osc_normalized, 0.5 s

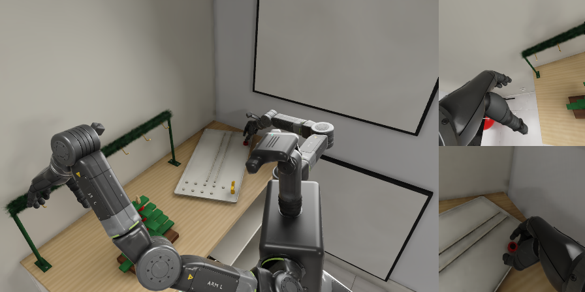R 270 -773 73, 40 15 -90, 33 -94 0, 21, tips 14 22 124, 15 72 125, 7 44 74, -10 40 66, -21 39 59. L 593 201 479, 0 0 -100, -100 0 0, 96, tips 15 12 123, 21 -106 124, 4 -106 125, -13 -107 122, -28 -104 102. Base. Camera 90 654 1031, 18 -79 -58, -98 -21 -2

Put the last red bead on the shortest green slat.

[-0.033, -0.075, -0.084, -0.003, 0.004, -0.027, 0.55, 0.000, 0.000, 0.000, 0.000, 0.000, 0.000, 0.000, 0.000, 0.000, 0.000, 0.000, 0.000, 0.000, 0.000, 0.000, 0.000, 0.000, 0.000, 0.000, 0.000, 0.000, -1.00, 0.000, 0.000, 0.000, 0.000, 0.000, 0.000, 0.000, 0.000, 0.000, 0.000, 0.000, 0.000, 0.000, 0.000, 0.000, 0.000, 0.000, 0.000]
